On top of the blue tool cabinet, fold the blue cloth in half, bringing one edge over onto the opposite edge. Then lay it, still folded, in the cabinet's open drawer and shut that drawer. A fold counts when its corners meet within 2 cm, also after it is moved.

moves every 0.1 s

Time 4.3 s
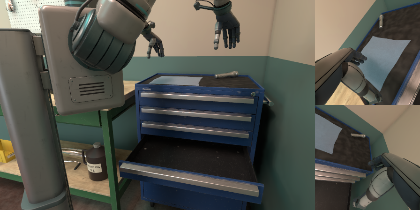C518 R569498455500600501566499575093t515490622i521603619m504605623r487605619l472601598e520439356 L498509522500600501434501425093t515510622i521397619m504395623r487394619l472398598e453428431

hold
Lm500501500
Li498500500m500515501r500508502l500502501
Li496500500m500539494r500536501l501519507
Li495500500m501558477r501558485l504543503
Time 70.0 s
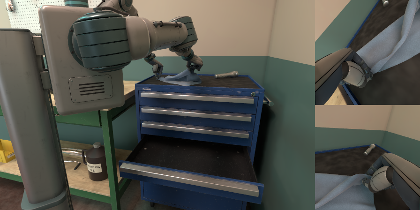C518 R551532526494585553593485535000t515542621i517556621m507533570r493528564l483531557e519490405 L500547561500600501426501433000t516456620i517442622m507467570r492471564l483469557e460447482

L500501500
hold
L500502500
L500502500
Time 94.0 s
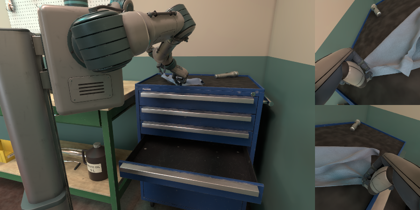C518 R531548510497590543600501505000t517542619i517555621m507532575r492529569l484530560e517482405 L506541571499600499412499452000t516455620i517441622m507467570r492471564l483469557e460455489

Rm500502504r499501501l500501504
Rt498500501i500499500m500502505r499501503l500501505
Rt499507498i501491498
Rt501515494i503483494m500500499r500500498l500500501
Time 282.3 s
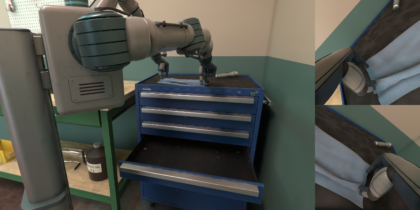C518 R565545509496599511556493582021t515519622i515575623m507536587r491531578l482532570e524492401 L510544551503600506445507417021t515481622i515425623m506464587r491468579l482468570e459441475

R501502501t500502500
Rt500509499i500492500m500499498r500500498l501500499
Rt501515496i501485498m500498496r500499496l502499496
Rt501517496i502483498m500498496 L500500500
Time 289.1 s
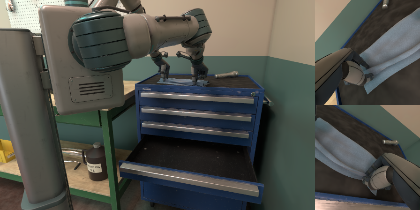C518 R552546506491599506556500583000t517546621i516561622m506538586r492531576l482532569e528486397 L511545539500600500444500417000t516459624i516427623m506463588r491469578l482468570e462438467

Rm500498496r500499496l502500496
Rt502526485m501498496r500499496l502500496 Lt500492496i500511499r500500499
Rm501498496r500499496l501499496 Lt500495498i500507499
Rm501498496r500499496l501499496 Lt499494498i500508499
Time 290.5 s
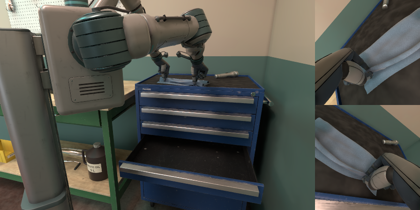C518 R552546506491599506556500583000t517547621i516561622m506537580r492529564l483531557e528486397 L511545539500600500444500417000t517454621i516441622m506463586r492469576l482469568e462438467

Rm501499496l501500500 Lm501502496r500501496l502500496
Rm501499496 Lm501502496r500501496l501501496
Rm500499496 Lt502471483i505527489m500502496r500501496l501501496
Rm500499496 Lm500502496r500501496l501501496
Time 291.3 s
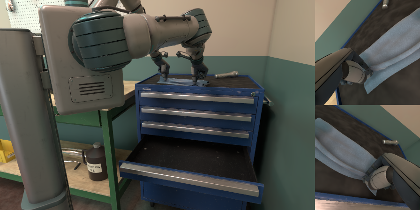C518 R552546506491599506556500583000t517547621i516561622m506536575r493529564l483531556e528486397 L511545539500600500444500417000t519451621i516439622m506464581r492472568l484470559e462438467

Rm500498498 Lm501501496r500500496l500499499
Rm501499497 Lm500501496l500499499
Rm501499497 Lm500501496
Lm500501496r500499498
Lm500501496r500499498
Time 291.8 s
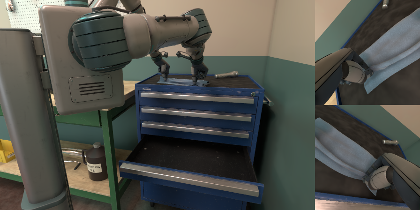C518 R552546506491599506556500583000t517547621i516561622m507535574r493529564l483531556e528486397 L511545539500600500444500417000t520451621i516439622m506465578r492471565l483469556e462438467

Rm500498498 Lm500501496
Lm501501496
Lm501501496
Rm500499497 Lm501501496
Lm500501496
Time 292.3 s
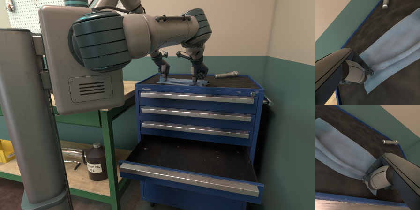C518 R552546506491599506556500583000t517547621i516561622m506534574r493529564l483531556e528486397 L511545539500600500444500417000t520451621i516440622m507465576r492471564l483469556e462438467

Lm500501496
hold
Rm501499498 Lm500501497
Lm500501497
hold
Lm501501497
Rm500499498
hold
Lm500501497
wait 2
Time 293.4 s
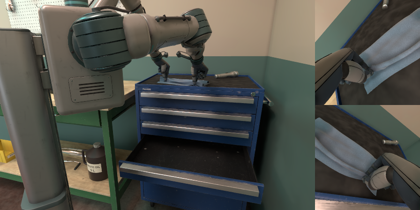C518 R552546506491599506556500583000t517547621i516561622m507534572r493529564l483531556e528486397 L511545539500600500444500417000t521450621i516439622m506466573r492471564l483469556e462438467

hold
hold
hold
Lm501501497
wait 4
R500498500 L500498501497499501500
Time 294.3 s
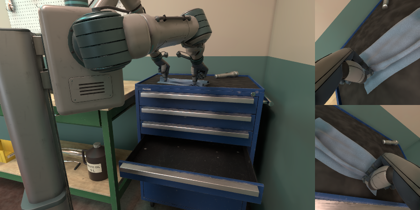C518 R552546506491599506556500583000t517547621i516561622m507534572r493529564l483531556e528486397 L511545539500600500444500417000t521450621i516440622m507467573r492471564l483469556e462438467

R500495500499500500500 L501496502494499504500e521507484
R501494500 L502495501490500507500e529513481
R501495499 L503495500488501508500e527516488
R500497499499500501500 L502497501486500510500e522518498
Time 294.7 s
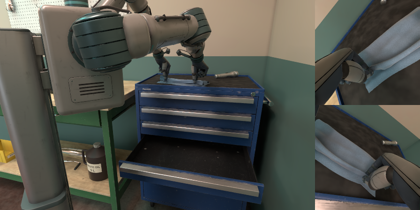C518 R553544506491599505556500583000t517547621i516561622m507534572r493529564l483531556e527485398 L511543539492599486445484418000t521450621i516440622m507467573r492471564l483469556e472443462

R500498500 L501499502485500511500
R499499501498500501500 L500500502485500511500
R500499500498500501500 L501500502485500511500
L501501501485500511500
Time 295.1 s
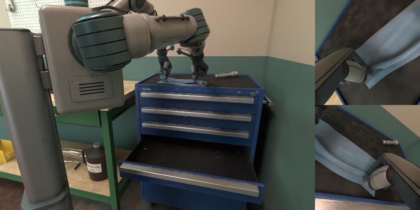C518 R552543506490599503556503583000t517547621i516561622m507534572r493529564l483531556e526486399 L511543539477591465450458425000t521450621i516439622m507467573r492471564l483469556e477451467

R500500500499500501500 L501501501486500510500
R500500500 L501501501488501509500
R500499500499499501500 L500500501490501507500
L499500500493500504500
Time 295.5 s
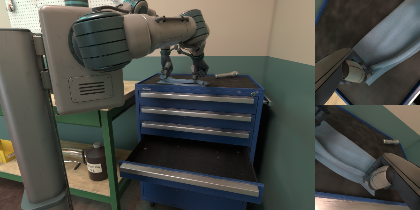C518 R553543506488599502555505583000t517547621i516561622m507534572r493529564l483531556e526486399 L510543539466579449456439434000t521450621i516439622m507467573r492471564l483469556e477459477

L500500500497500502500
R500500499 L500500500499500501500
hold
hold
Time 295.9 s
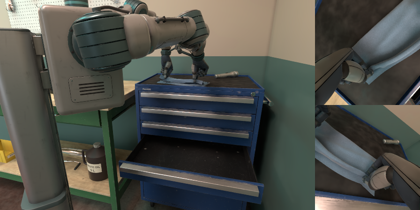C518 R552543505488599501555505583000t517547621i516561622m507534572r493529564l483531556e526487399 L510543539465577447457436436000t521450621i516439622m507467573r492471564l483469556e477460478

hold
hold
R501500499499500501500 L499501498499500501500
R502500497498500501500 L499503497498500502500
R501501496497500501500 L498504497497500502500
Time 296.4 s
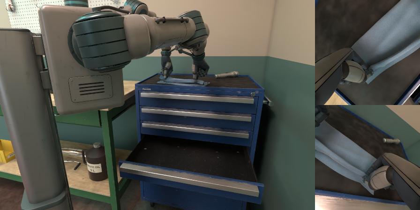C518 R553543504487599499555508583000t517547621i516561622m507534572r493529564l483531556e525487400 L510544538463575445458434437000t521450621i516439622m507467573r492471564l483469556e477461479

R501501497497500502500 L498504497
R500501498497500502500 L499504498
R499500498498500502500 L499503498
R499500499
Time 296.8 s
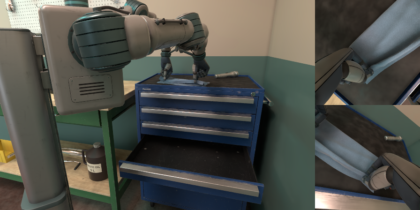C518 R553543504484599496555512583000t517547621i516561622m507534572r493529564l483531556e524488401 L509545537463574444459433438000t521450621i516439622m507467573r492471564l483469556e477461479

hold
L500500500
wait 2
R500501500t502523486i504478492m500499499r499500500l500500502 L500498501t499476486i505526490m500501498l501500502
R500502500t500510494i502486497m500499505r499500503l500501504 L501497501t497490494i503517495m500500502r499500503l500500502
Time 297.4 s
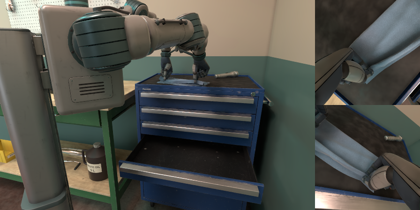C518 R553544504484599496555512583000t518547621i517561622m507534572r492529564l483531556e524488401 L509545537463574444459433438000t521450621i516439622m507467573r492471564l483469556e477461479

R500502500t497492500i499497500m500499509r499501510l500501510 L501498501t495509499i501504499m500500508r499499507l500501509
Rt497485501i496502500m500501509l500500508 Lt494517501i500499500m500499507r499498512l499499512
Rt497485501i497504500m500502506l500500506 Lt493518501i500498500
Rt498489501m500501504r500501503 Lt494514501i499496501m500499503r500498506
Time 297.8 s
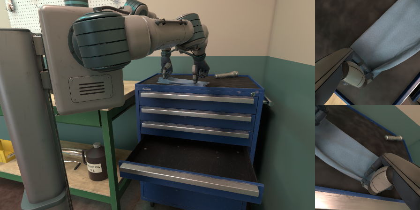C518 R553544504485599496555512583000t516536621i516562622m507534581r492530574l483531565e524488401 L509544537463574444459433438000t516464622i516439622m507466580r491469576l482469567e477461479

Rt499496500i499502500m500502506r500501503l500501502 Lt498505500m500498507l500499504
Rr500501503l500501502 Lt500499500i500499500r500500501l500499502
Rr500501503l500501505 Li500501500l500500502
R501497500t501498500i500503500 L501498502501501500500t501501500i500498500
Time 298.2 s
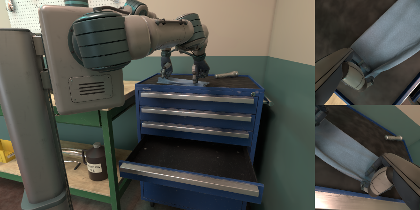C518 R553544504485599496555512583003t515531621i516564622m507536586r492531577l482532568e524488401 L509544537463574444459433438002t514468622i516437622m507464587r491468578l482468570e477461479

R501491501502500498500 L503492505503501498500
R502486501503500497500t500491501i499509501 L504487508506500496500t500510500i499490501
R503483501504500497500 L503485508508500494500t500509500e499488490
R505484500503500498500 L501486507509500493500e499486486
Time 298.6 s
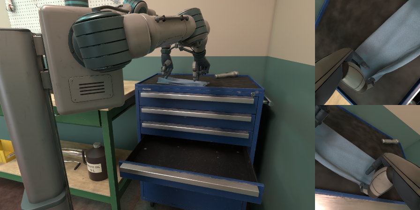C518 R554539504488599500555507583013t515525622i515571623m507536587r492532579l482532570e526485399 L511540540467580451455440433012t515475622i515430623m507464587r491469579l482468570e477458477

R507487500502500498500t500497500i500502500 L498487505511500492500
R508490500502500499500 L495488504513500491500
R509490500502500499500 L493488503514500490500
R510490500 L492488503514500490500
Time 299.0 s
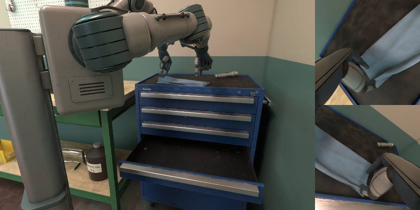C518 R557534504490599503555503583017t515522622i515573623m507536587r492532579l482532570e526483398 L510535543477592467448460424016t515478622i515428623m507464587r491469579l482468570e475449468

R511490500501500499500 L492489503514500490500
R510492500502501499500 L493490503513500490500
R508493500 L494492502511500492500
R506494500501500499500 L496494502509500495500
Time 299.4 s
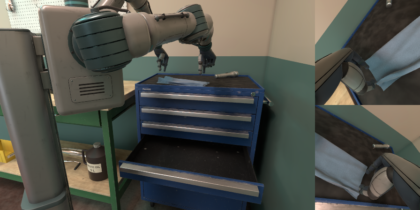C518 R561530504491599505556501583017t515522622i515573623m507536587r492532579l482532570e526483399 L507531544490598486444483419016t515478622i515428623m507464587r491469579l482468570e469441461

R503496500 L497496501506500497500
R502498500 L499498501502500498500
hold
hold
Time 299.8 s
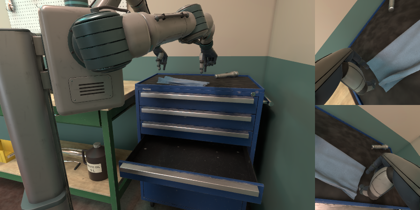C518 R563529504491599505556500583017t515522622i515573623m507536587r492532579l482532570e525483399 L506530545493599491444489418016t515478622i515428623m507464587r491469579l482468570e467439460

hold
hold
L498506496502500498500t500495500i500505499
L495512493504499497500
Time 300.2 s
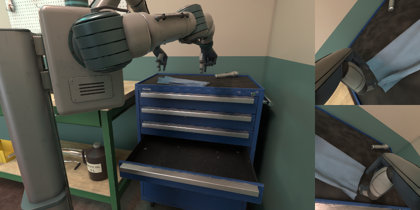C518 R563529504491599505556500583017t515522622i515573623m507536587r492532579l482532570e525483399 L506531544495600493444491418013t515476622i515430623m507464587r491469579l482468570e466438460

L494515491506499496500t500495500
L494517491506500496500t501495498i501508499m500500499r500500498l501500499
L495516493504500497500t500499500i500499500m499500500r500500499l501500500
L497513496502500498500i500498501
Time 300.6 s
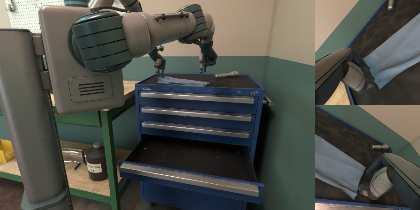C518 R562529504491599505556500583017t515522622i515573623m507536587r492532579l482532570e525483399 L504538541500600500444500417006t515471621i515435622m506464587r491469578l482468570e459435463

L499511498t500497500i500499500m500500499
L500510499t501485495i502514497m501501496r500501496l501500498
R500500500 L499507499t500497500i500503500m501500500r500500499l500500501
Lt501491497i501509498m500501498r500501497l500500498
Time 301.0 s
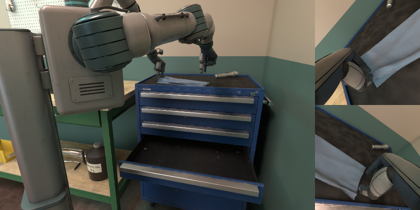C518 R563529504491599505556500583017t515522622i515573623m507536587r492532579l482532570e525483399 L504542541500600500444500417000t516464620i516440622m507464585r492469577l482468569e456435467

Lt500506502i499492501m500499502r500500501l500499502
Lt500508502i499493501r500500501
Lt499512503i499489502m500499502
L501500501
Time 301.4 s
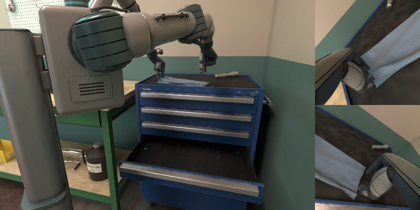C518 R562529504491599505556500583017t515522622i515573623m507536587r492532579l482532570e525483399 L504541541500600500444500417009t515472622i515432623m507464586r492469578l482468570e456435467

L502500502i500497500
Lt500502500
hold
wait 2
L502501503
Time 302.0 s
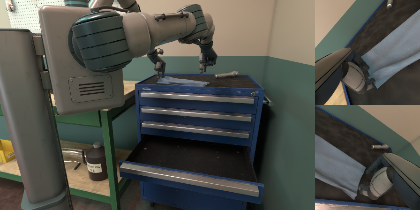C518 R562529504491599505556500583017t515522622i515573623m507536587r492532579l482532570e525483399 L504541541500600500444500417012t515475622i515430623m507464587r492469578l482468570e457436467

L504502507
L505503508
L506503508
L506503507
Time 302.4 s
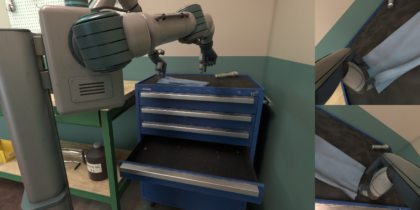C518 R562529505491599505556500583017t515522622i515573623m507536587r492532579l482532570e525483399 L506542544500600500444500417012t515475622i515430623m507464587r492469578l482468570e459438469

L505505506
L504505506
L503507505
L502508503
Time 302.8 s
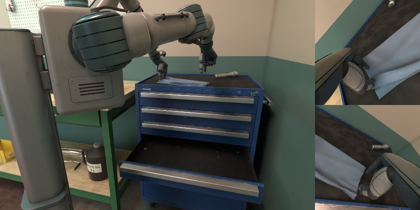C518 R562529504491599505556500583017t515522622i515573623m507536587r492532579l482532570e525483399 L508545547500600500444500417012t515475622i515430623m507464587r492469578l482468570e461440471

L500508500
L499505498
hold
hold
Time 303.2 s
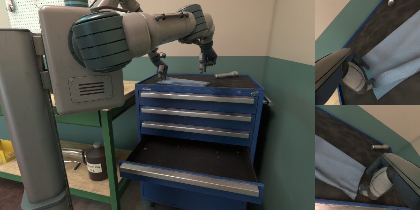C518 R562529504491599505556500583017t515522622i515573623m507536587r492532579l482532570e525483399 L508547547500600500444500417012t515474622i515430623m507464587r492469578l482468570e460441473

hold
hold
L500501500t500501501
hold
hold
Lt501502500
hold
hold
L500502500
Lt500502501
L500501500
Lt500503501
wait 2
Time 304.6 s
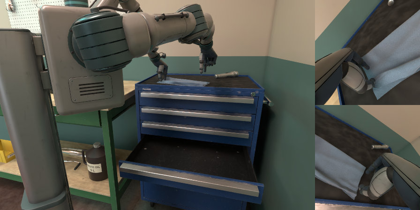C518 R562529504491599505556500583017t515522622i515573623m507536587r492532579l482532570e525483399 L508547547500600500444500417012t515474622i515430623m507464587r492469578l482468570e460441473

L500502501497500502500
L501503502494500504500
L502503501494500504500
L502503501495500504500
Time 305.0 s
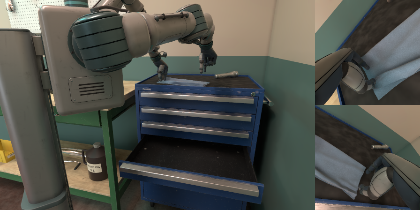C518 R562529504491599505556500583017t515522622i515573623m507536587r492532579l482532570e525483399 L508547547496600494444493417013t515476622i515431623m507464587r492469578l482468570e467443470

L500503500i500499500
L500503500498500501500
Lt500499500
hold
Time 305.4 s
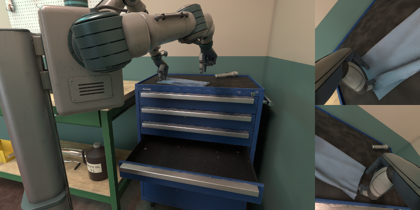C518 R562529504491599505556500583017t515522622i515573623m507536587r492532579l482532570e525483399 L508547547494599491444490417014t515477623i515431623m507464587r492469578l482468570e469444470

Lt500501499i500496499
L499503499
L498503498t500503500i500493499
L498503497t500503500i500493499
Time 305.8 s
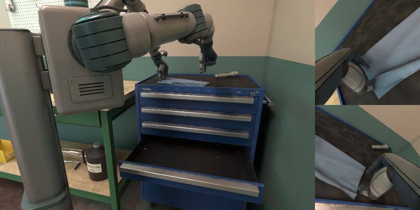C518 R562529504491599505556500583017t515522622i515573623m507536587r492532579l482532570e525483399 L508547546494599491445490417017t515478622i515427622m507464587r492469578l482468570e468444469

L498502497i500493499
Li500495500
hold
hold
L500503500502500499500i500498501
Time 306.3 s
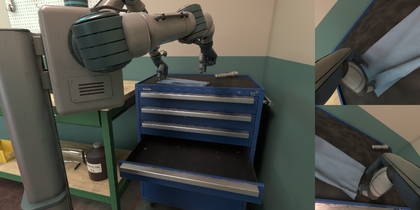C518 R562529504491599505556500583017t515522622i515573623m507536587r492532579l482532570e525483399 L507547546494599491445490417021t515480622i515423622m507464587r492469578l482468570e468444469

L500504500504500497500
L499504499504500497500
L499504499504500497500i500499500
Lt500496499i500503500
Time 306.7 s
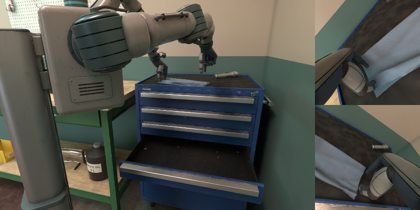C518 R562529504491599505556500583017t515522622i515573623m507536587r492532579l482532570e525483399 L507547545499600498444498417021t515480622i515423623m507464587r492469578l482468570e462441472

Lt501491498i501509499m500501497r500501496l501501498
Lt501486497i501515499m500502496l501501496
Lt501487497i501515498m500502496r500501496l502501496
Lt501492499i501509499m500502496r500501496l502500496
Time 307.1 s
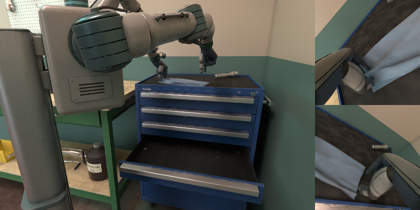C518 R562529504491599505556500583017t515522622i515573623m507536587r492532579l482532570e525483399 L507548546499600499444498417002t516468619i516435622m507465583r492470575l482469567e461441472

Lt500500501i500501500m500502496r500501496l502500496
L500502500t500504502i500496501m500501496r500501496l501501496
Lt499505502i499495501m500501496r500501496l500500497
Lm500500497l500500499
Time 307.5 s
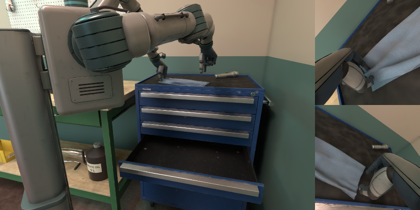C518 R562529504491599505556500583017t515522622i515573623m507536587r492532579l482532570e525483399 L507548545499600499444498417001t516468620i516437622m507467579r492471571l483469562e461441472

L500503500t499503501i499495501m500500499l500499501
L499503499t499507501i499492501m500499503r500499502l500499504
L498502498t499513501i499487501m500498507r499498505l499499505
Lt500514501i499486500m500498507r499498505l499499505
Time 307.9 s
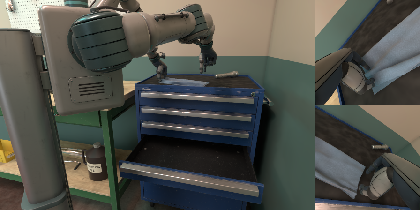C518 R562529504491599505556500583017t515522622i515573623m507536587r492532579l482532570e525483399 L507547545499600499444498417013t515476621i515429623m507466582r491470574l482468565e461441472

L499503499t501514501i500486500m499498506l499500503
L499503498t501511501i500488500r500499503l500499502
L499503498t500509500i500491500l500499502
Lt500507500i500493500l500500504
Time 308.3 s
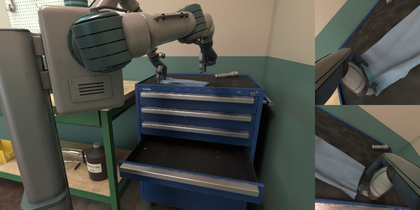C518 R562529504491599505556500583017t515522622i515573623m507536587r492532579l482532570e525483399 L506547544499600499444498417031t515487622i515418623m506464586r491468577l482467568e460440472

Lt500503500i500497500
Lt501490499i501510500m500500499r500501499l501501501
Lt502478496i502522498m501502496r500501496l501501496
Lt502468492i503533495l502501496
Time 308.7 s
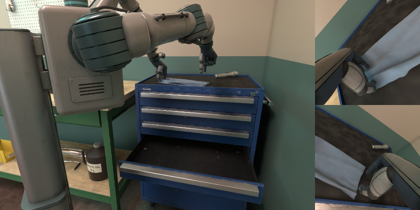C518 R562529504491599505556500583017t515522622i515573623m507536587r492532579l482532570e525483399 L506547544499600499444499417013t516475620i516430623m506465584r491469576l482469568e460440472

Lt502473492i503529493m501502496r500501496l502500496
Lt500491499i501510498m500502496r500501496l502500496
Lt500501502i500499500m500502496r500501496l501500496
Lt499504503i499495502m500501496r500501496l501501496
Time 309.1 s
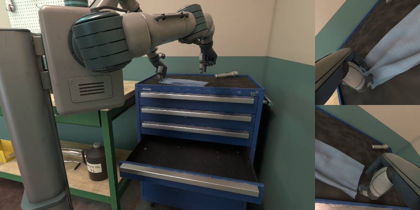C518 R562529504491599505556500583017t515522622i515573623m507536587r492532579l482532570e525483399 L506548544499600498444498417000t516463618i517444620m507468579r492470572l483469563e460440472

Lt499504502i499494501m500501496r500501496l501501496
Lt499505502i499494502m500501496r500501496
Li499495501m500500497r500501496l500499499
Lt500504501i499495501m500499499r500500498l500499502
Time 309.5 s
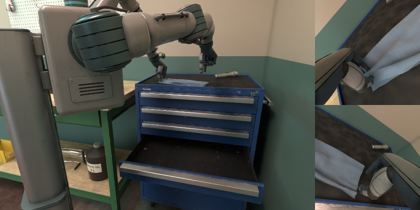C518 R562529504491599505556500583017t515522622i515573623m507536587r492532579l482532570e525483399 L506548544499600498444498417000t516467620i516440622m507468575r492471568l483470559e460440472

Lt500502502m500498502r500499501l500499504
Lt500502501m500498505r500499503l500499506
Li499496501m500499505r500499503l500499506
Lt499503501m500499505r500499503l500499505
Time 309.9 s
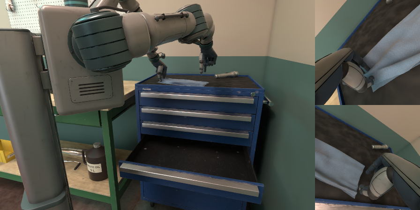C518 R562529504491599505556500583017t515522622i515573623m507536587r492532579l482532570e525483399 L506548544499600498444498417001t515468621i516437622m507466580r492470572l483469564e460440472

Lm500499504r500499502l500500504
Lr500500502
Lt500500501i500499500m499499502l500500503
Lm499499502
Lt500501501i500499500r499500501l500499502
L500503501t500505501i500496501m500499503r499499502l500499502
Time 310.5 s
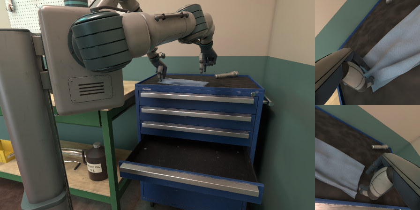C518 R562529504491599505556500583017t515522622i515573623m507536587r492532579l482532570e525483399 L506547544499600498444498417002t515468621i516436622m506464584r492470576l482469568e461440472

Lt500506501i500494501l500499502
L501503502t499507501i499494501l500499502
L500503501t499507500i499495500
Lt500506500i499496500
